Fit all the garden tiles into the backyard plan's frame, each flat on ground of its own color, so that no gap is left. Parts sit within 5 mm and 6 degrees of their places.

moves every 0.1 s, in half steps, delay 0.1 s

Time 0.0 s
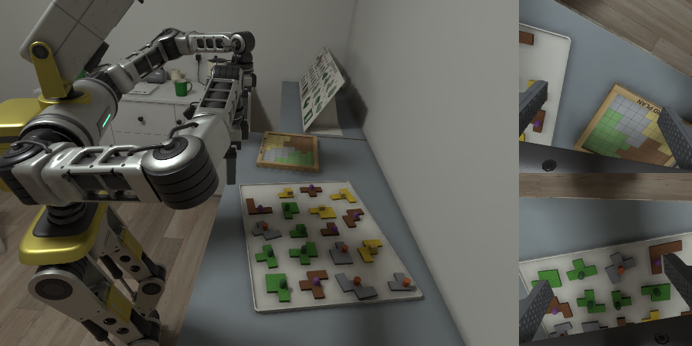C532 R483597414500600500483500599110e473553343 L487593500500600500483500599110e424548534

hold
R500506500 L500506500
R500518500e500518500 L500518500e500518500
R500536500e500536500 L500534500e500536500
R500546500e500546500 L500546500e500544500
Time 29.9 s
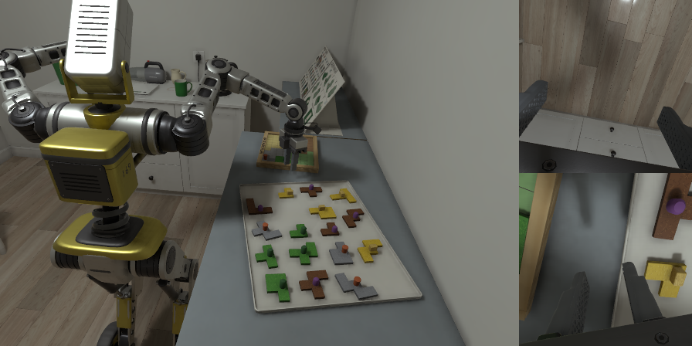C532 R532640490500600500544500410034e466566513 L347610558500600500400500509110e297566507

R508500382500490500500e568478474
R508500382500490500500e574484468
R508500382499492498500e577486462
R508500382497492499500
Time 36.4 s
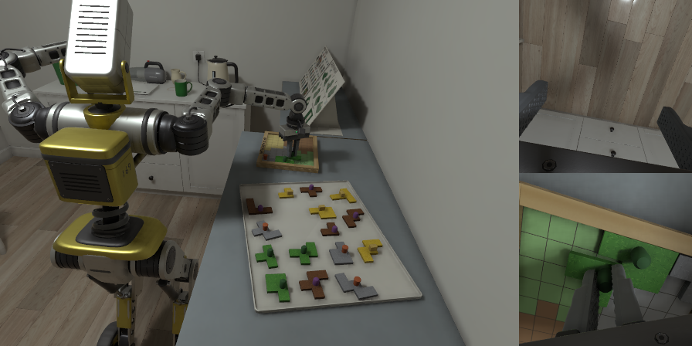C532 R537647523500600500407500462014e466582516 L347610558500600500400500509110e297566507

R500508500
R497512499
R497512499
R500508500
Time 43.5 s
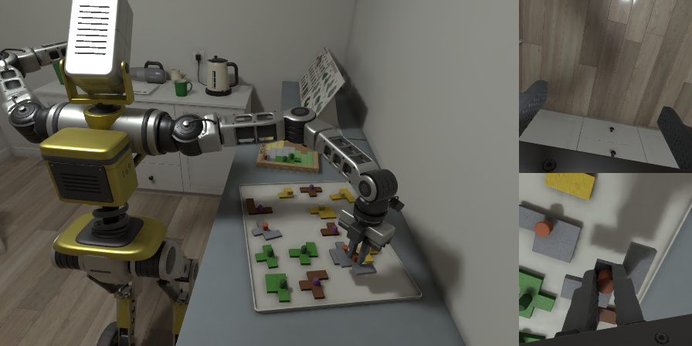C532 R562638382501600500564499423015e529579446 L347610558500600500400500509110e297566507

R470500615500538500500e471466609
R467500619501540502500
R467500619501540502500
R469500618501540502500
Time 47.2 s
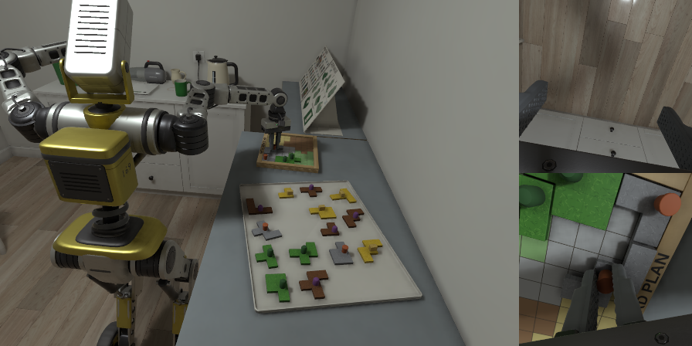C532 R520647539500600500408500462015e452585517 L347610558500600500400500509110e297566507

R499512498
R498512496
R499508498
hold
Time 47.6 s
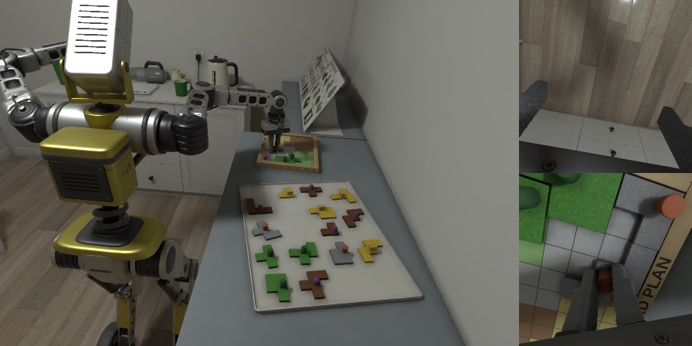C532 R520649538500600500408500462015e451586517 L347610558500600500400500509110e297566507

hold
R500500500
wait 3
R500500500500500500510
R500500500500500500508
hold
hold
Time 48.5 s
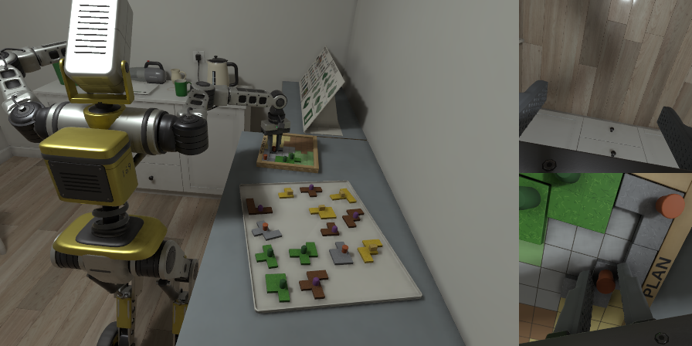C532 R520649538500600500408500462023e451586517 L347610558500600500400500509110e297566507

R500498500
R500490500
R499480498
R500468496
R503462485500498500500
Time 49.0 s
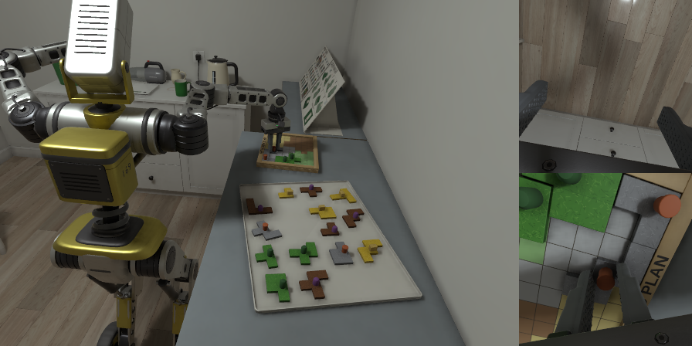C532 R520647538500600500408500462023e451585517 L347610558500600500400500509110e297566507

R508468464500494500500
R510478440500488500511
R514490413500482500500
R516498393500480500500
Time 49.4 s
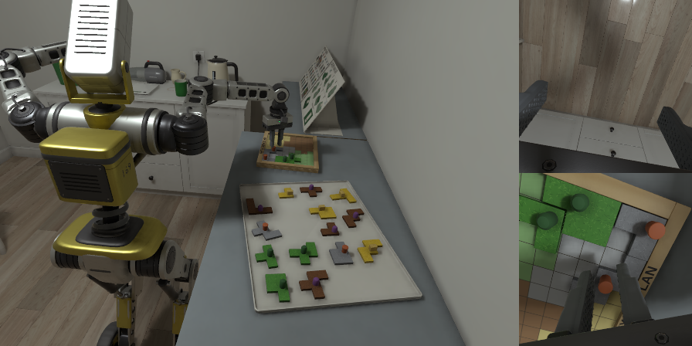C532 R521640530500600500410500457031e450581517 L347610558500600500400500509110e297566507

R518500383500480500500
R517500381498478501500
R514500380498478501500
R511500380499478498500
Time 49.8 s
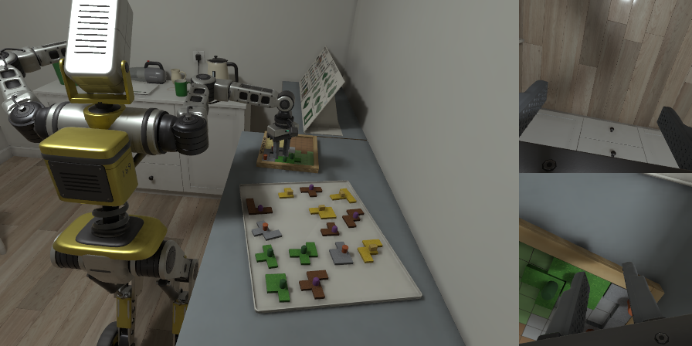C532 R525640506500600500417500444034e454579517 L346610558500600500400500509110e297566507

R509500379499478498500e552486494
R507500380498478501500e563482490
R507500380498478501500
R504500379498478501500
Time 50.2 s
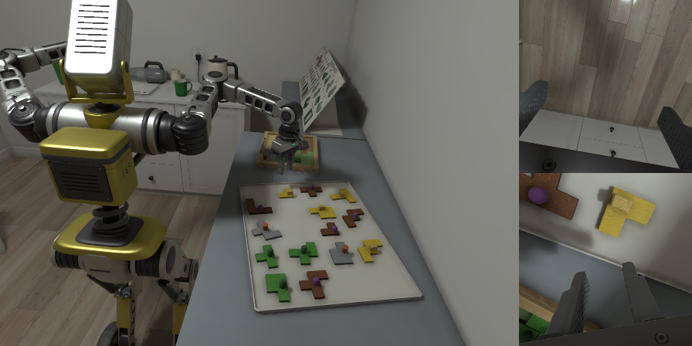C532 R527640479500600500427500431034e465576515 L346610558500600500400500509110e297566507

R500500379500478500500
R498500380499478498500
R498500380499478498500
R495500379498478501500
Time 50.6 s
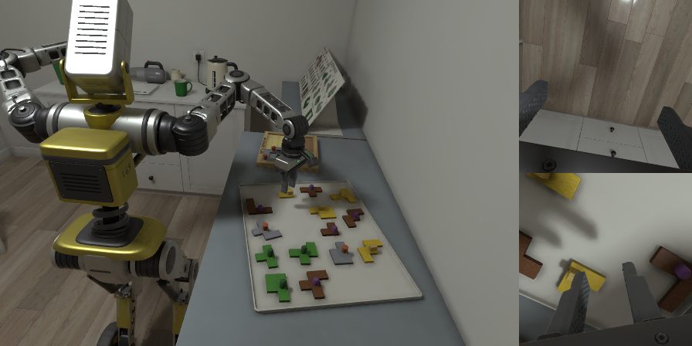C532 R527640452500600500439500420034e485573509 L347610558500600500400500510110e297566507

R494500378498478501500
R493500380500478500500
R489500380500478500500
R486500380497478499500
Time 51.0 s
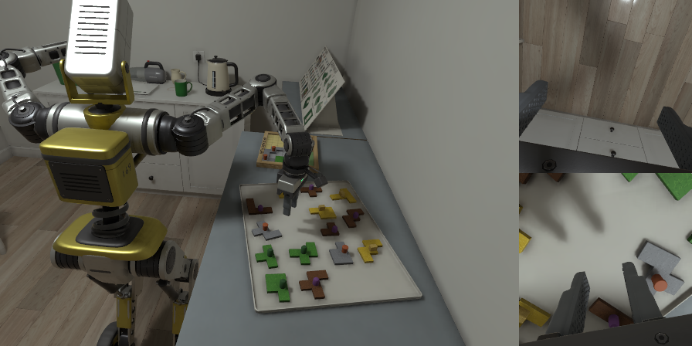C532 R526640426500600501453500412034e507572494 L347610558500600500400500509110e297566507

R486500380497476499500
R485502381500476500500
R483504382500478500500
R483508386500478500500
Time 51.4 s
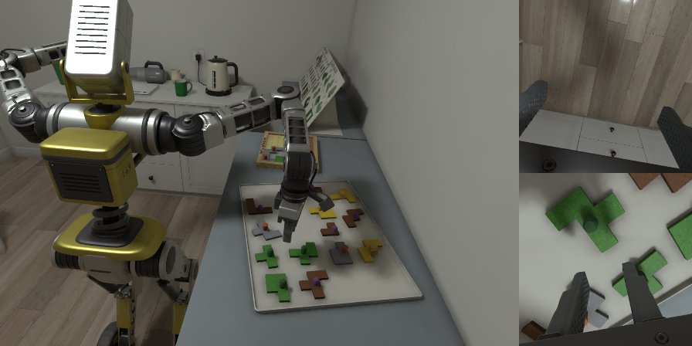C532 R523640399500600500469500405034e523574470 L347610558500600500400500509110e297566507

R482512398497480499500
R484514417497484499500
R490514444500490500500
R494512469500494500500
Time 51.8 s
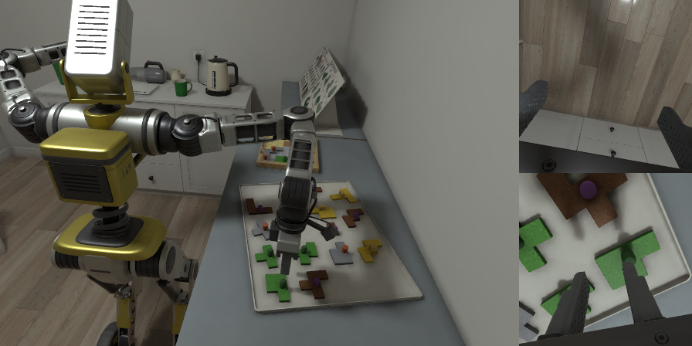C532 R519642377500600500484500401034e529581448 L347610558500600500400500509110e297566507

R498510488
hold
hold
R501502502
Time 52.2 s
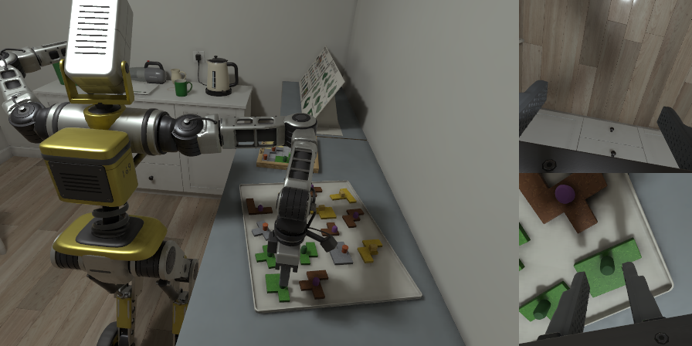C532 R518644373500600500486500401034e529583444 L346610558500600500400500509110e297566507

R500502500
R500500500
R500502500500502500500
R499512498500508500500
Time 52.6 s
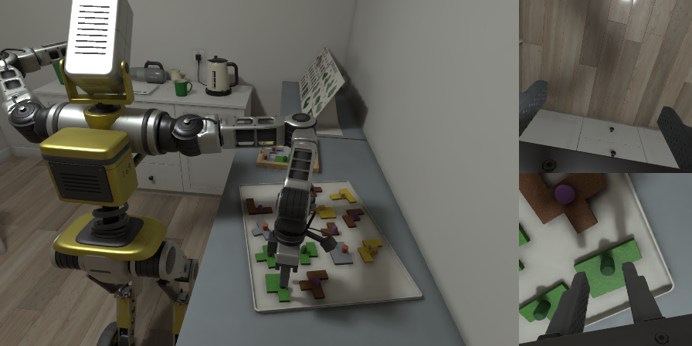C532 R519644373500600500486500401034e529583444 L347610558500600500400500509110e297566507

R499522498500510500500
R499528498
R499528498
R499522498
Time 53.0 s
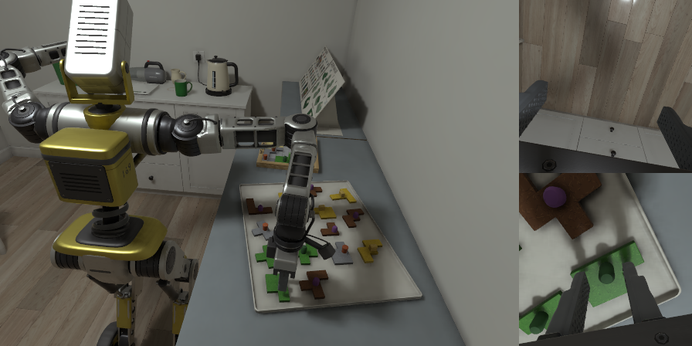C532 R518649372500600500481500402034e529583443 L347610558500600500400500509110e297566507

R500516500
hold
hold
R500500500500500500466
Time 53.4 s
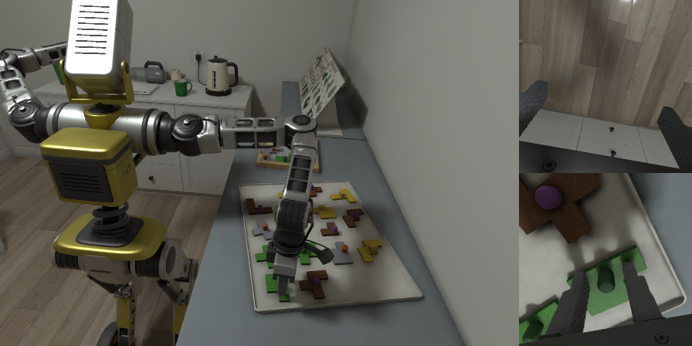C532 R518652372500600500481500402034e529583442 L347610558500600500400500509110e297566507

hold
hold
hold
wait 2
R500484500
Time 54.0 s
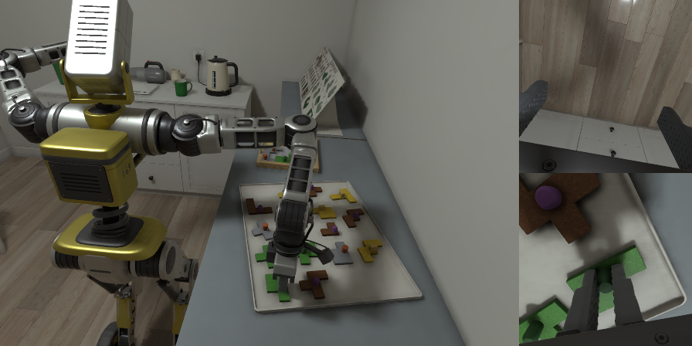C532 R518652372500600500481500402014e529583442 L347610558500600500400500509110e297566507

R500468500
R502452504500502500500
R503444510500504500500
R507448528500510500500
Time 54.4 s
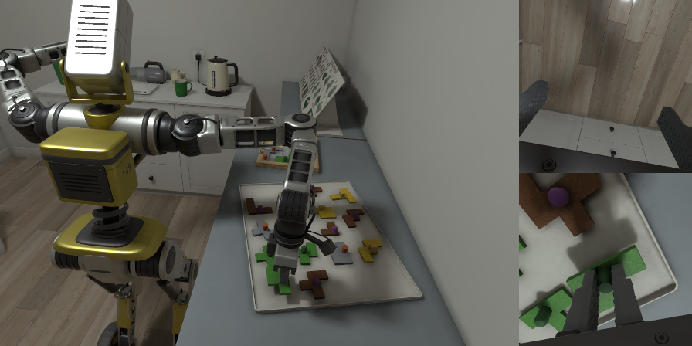C532 R519644373500600500480500402014e529583444 L347610558500600500400500509110e297566507

R509462550500518500500
R516480575500526500500e489480579
R522494598500534500500
R523500608500538500500
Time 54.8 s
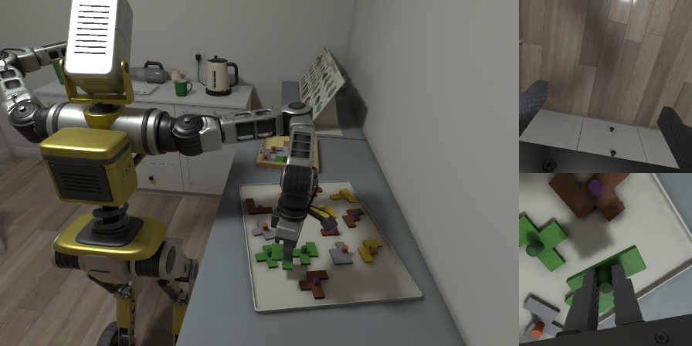C532 R521637383500600500468500405014e528579455 L347610558500600500400500510110e297566507

R523502613503540501500
R525500612503542501500
R525500612500542500500
R525500612500540500500
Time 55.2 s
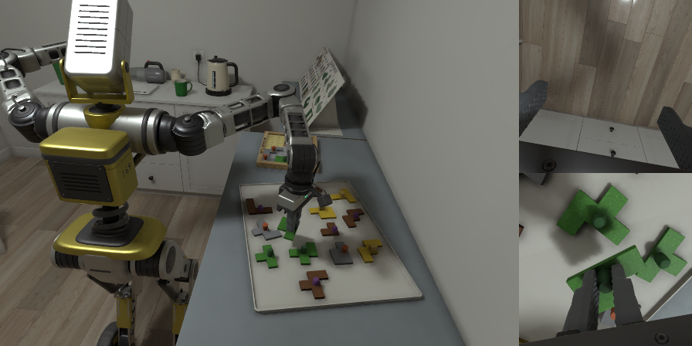C532 R527637411500600500438500421014e519574479 L347610558500600500400500509110e297566507

R525500612502540499500e429506587
R525500612502542499500
R523500613502542499500
R524500615503540501500
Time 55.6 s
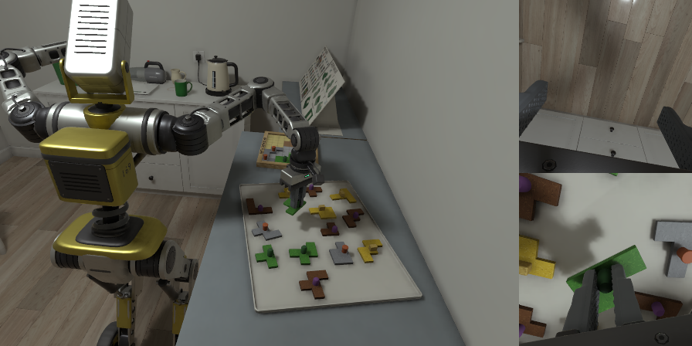C532 R532638435500600499417500444014e503574498 L347610558500600500400500509110e297565507

R525500612501540502500
R527500611500542500500
R525498612502542499500
R523500613502542499500
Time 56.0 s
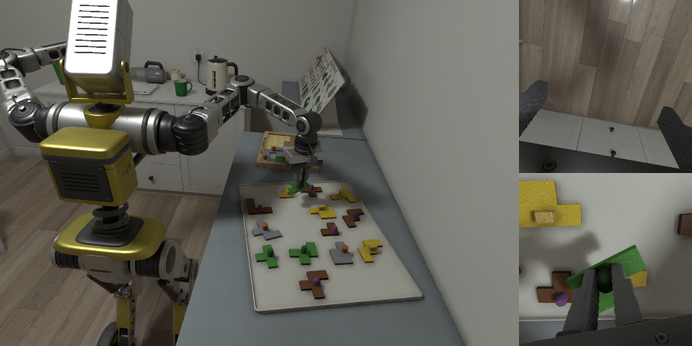C532 R537638460500600499404500471014e487577509 L347610558500600500400500509110e297565507

R525500612502542499500
R525500612502542499500
R525500612500542500500
R525500612500542500500
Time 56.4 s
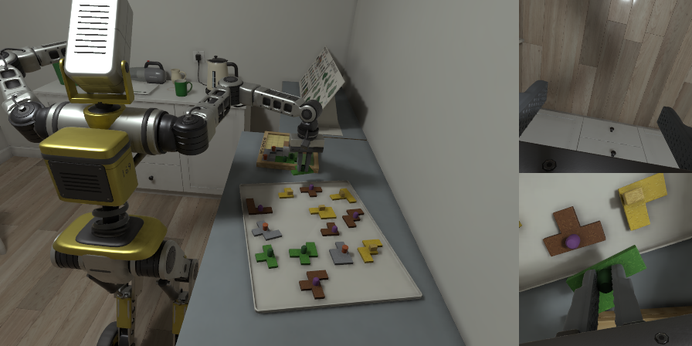C532 R542638482500600500400500498014e477579513 L347610558500600500400500510110e297565507

R524500610502540499500
R523500599502536499500
R520502585502532499500
R515508560502524499500
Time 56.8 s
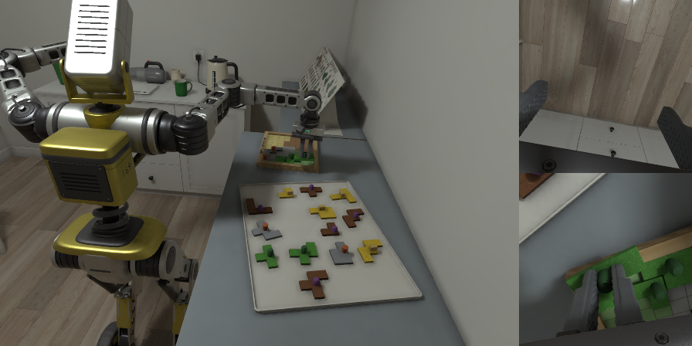C532 R547638508500600499405500530014e475582514 L346610558500600500400500509110e297566507

R510514535502514499500
R506520515502506499500
R502524504
R500526500
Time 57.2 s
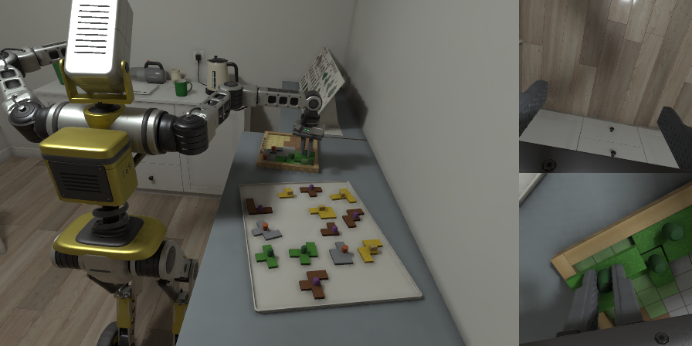C532 R549641515500600500408500538014e477584514 L347610558500600500400500509110e297566507

R499524498
R501518497
R500514500
hold
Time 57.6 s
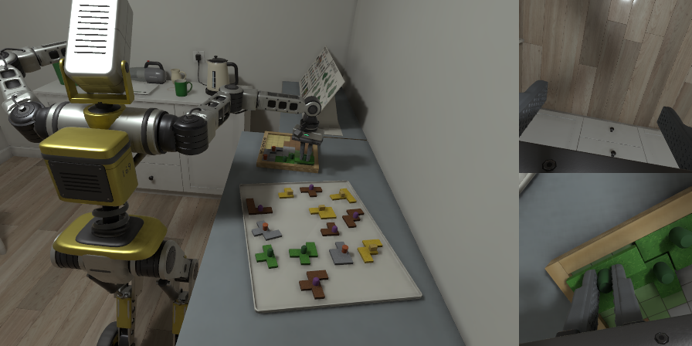C532 R549646515500600500408500538014e477586514 L347610558500600500400500509110e297566507

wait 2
R500500500
R500504500
R500506500500502500500
R500508500
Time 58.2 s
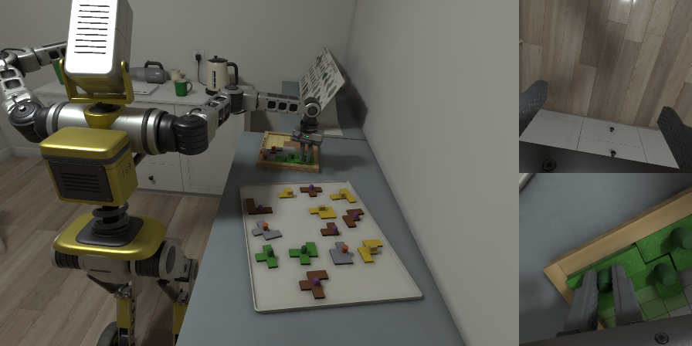C532 R549647515500600500408500538014e477587514 L347610558500600500400500509110e297566507

R502512499
R499514498
R499508498
hold
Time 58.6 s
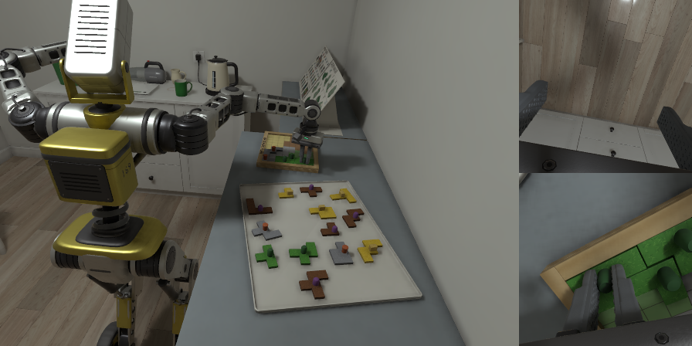C532 R549649515500600500408500539014e477588514 L347610558500600500400500509110e297566507

hold
R500502500500500500510
R500502500500500500508
hold
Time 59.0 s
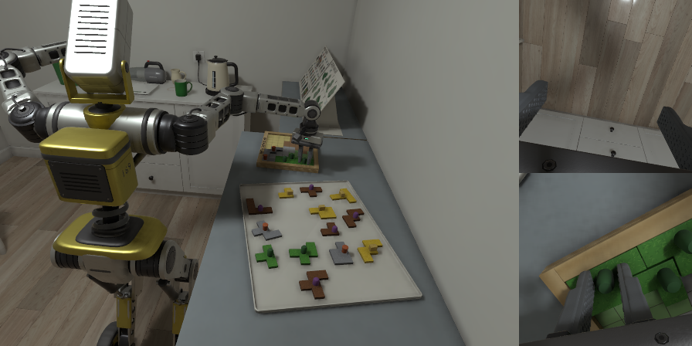C532 R549649515500600500408500539024e477588514 L347610558500600500400500509110e297566507

hold
hold
R500490500
R502480499
R503468496
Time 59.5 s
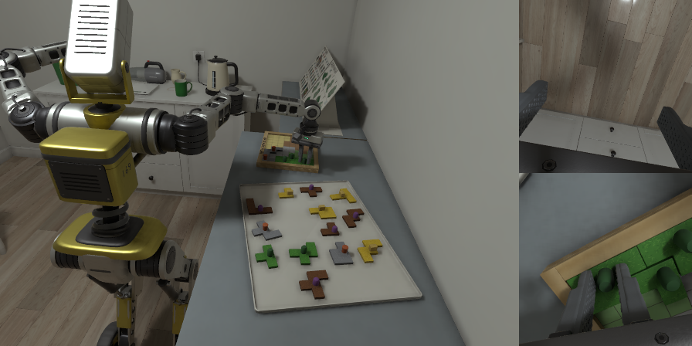C532 R549648515500600500408500539022e477588514 L347610558500600500400500509110e297566507

R504462491500504500500
R513466477500514500500
R524474457500524500512
R537486434500536500500
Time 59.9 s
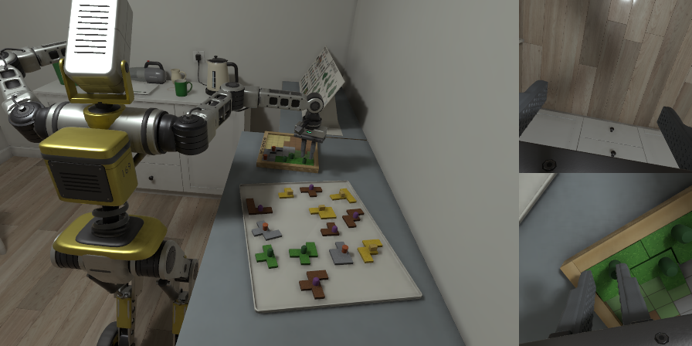C532 R551641511501600500411500546025e478584513 L346610558500600500400500509110e297565507

R545496416500546500500
R551500406500552500500
R554500404500554500500
R554504404500554500500
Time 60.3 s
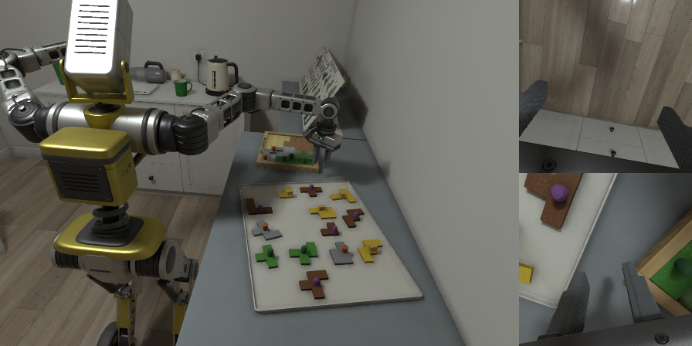C532 R561640493500600500433500574034e489583509 L347610558500600500400500509110e297566507

R553508405500554500500
R548510412500548500500
R539512426500540500500
R528514448500528500500
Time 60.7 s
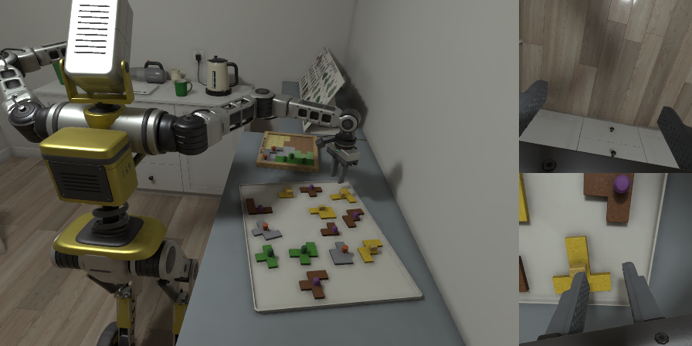C532 R572641473500600500465500594034e504584499 L347610558500600500400500509110e297566507

R518514470500518500500
R508512486
R503508496499502498500
hold
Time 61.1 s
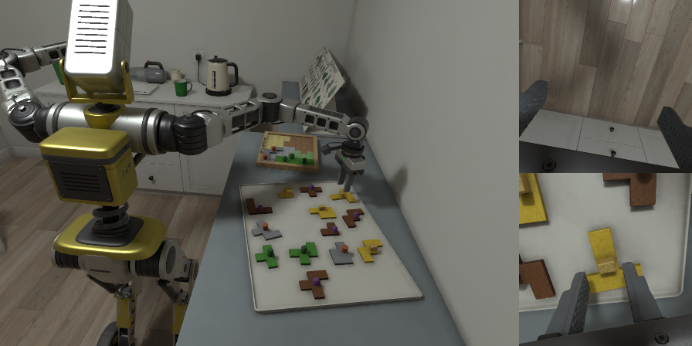C532 R576644467500600500477500597034e509585494 L347610558500600500400500509110e297566507

hold
hold
R501510502
R501518502
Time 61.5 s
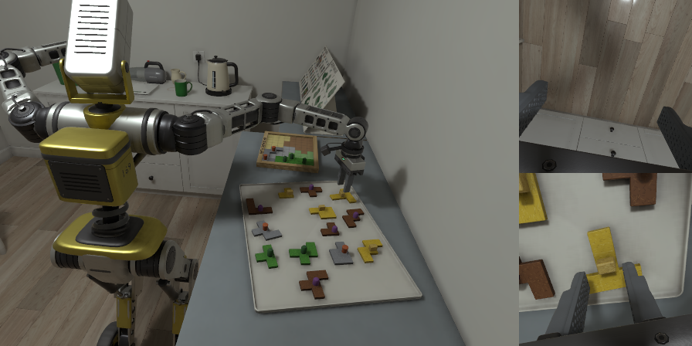C532 R576645467500600500477500597034e509586494 L347610558500600500400500509110e297566507

R501526502
R500528500
R500524500
R500518500
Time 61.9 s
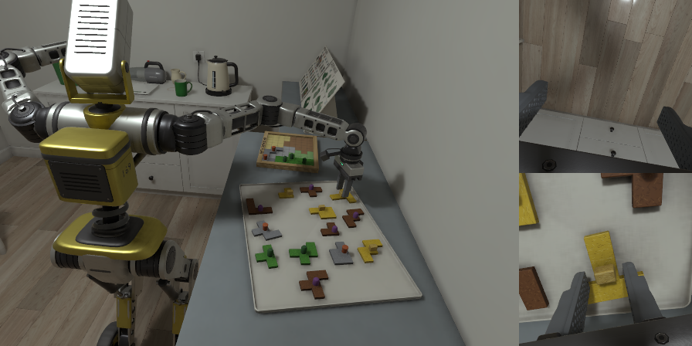C532 R576650467500600500477500597034e509588494 L347610558500600500400500509110e297566507

hold
R500502500
R500500500500500500466
hold
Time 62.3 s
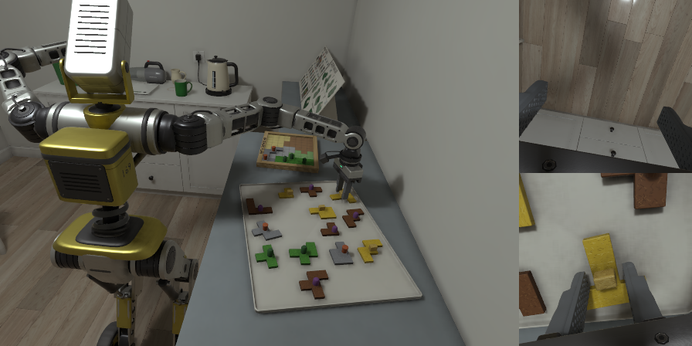C532 R576652467500600500477500597034e509589494 L347610558500600500400500509110e297565507

hold
hold
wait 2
R500486500
R500468500
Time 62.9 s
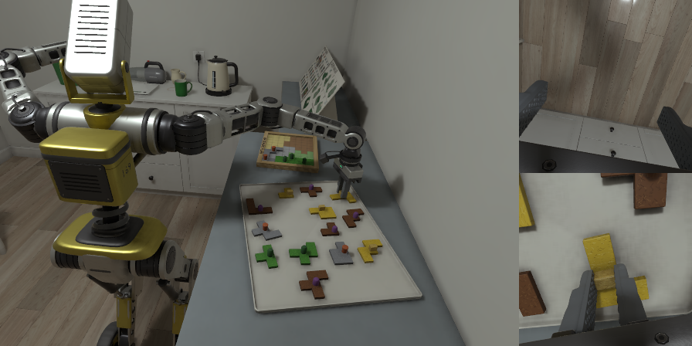C532 R576652467500600500477500597019e509589494 L347610558500600500400500509110e297566507

R499452503500498500500
R495444507500494500500
R487450521500482500500
R476464536500466500500
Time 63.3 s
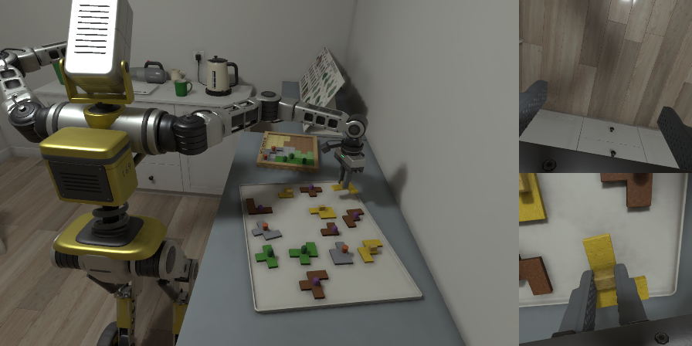C532 R575641468500600500473500596019e508585495 L347610558500600500400500509110e297566507

R465480556500448500500
R456494570500434500500
R451500577498428501500
R448500579498426501500
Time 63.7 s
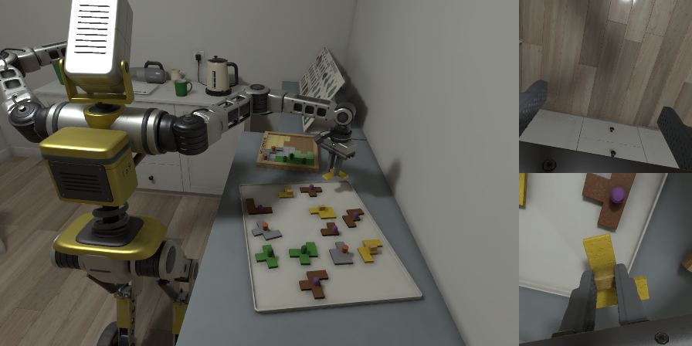C532 R567637481501600500436500577019e500582502 L347610558500600500400500509110e297565507

R449500581501424502500
R449500581501424502500
R449502581500424500500e440506528
R447500582500422500500
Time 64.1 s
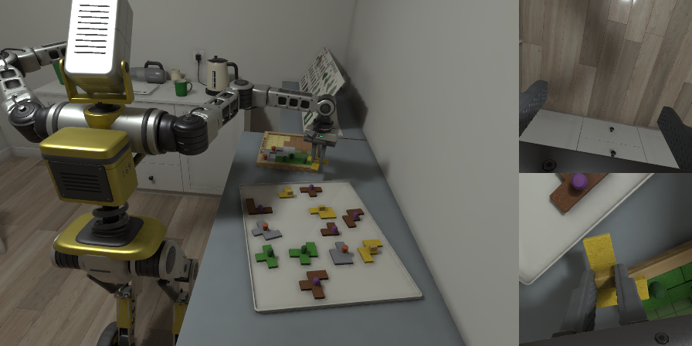C532 R557637497500600500407500536019e486581510 L347610558500600500400500509110e297565507

R449500581500424500500
R449500581501424502500
R449500581501424502500
R449500581500424500500
